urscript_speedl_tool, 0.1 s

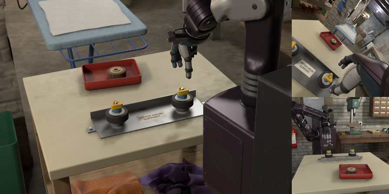R 66 534 1114, 0 100 -1, -33 1 94, 57, tips 12 4 105, 20 74 105, 5 74 106, -8 34 52, -18 33 48. Base. Camera 661, -2 48 88, 100 5 0

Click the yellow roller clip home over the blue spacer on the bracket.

speedl(in_tool([-0.007, -0.021, -0.024, 0.00, 0.00, 0.00]), a=5)
rq_move(76)
set_thumb([0.000, 0.000, 0.000])
set_index([0.000, 0.000, 0.000])
set_middle([0.000, 0.000, 0.000])
set_ring([0.000, 0.000, 0.000])
set_little([0.000, 0.000, 0.000])
set_base([0.000, 0.000, 0.00])
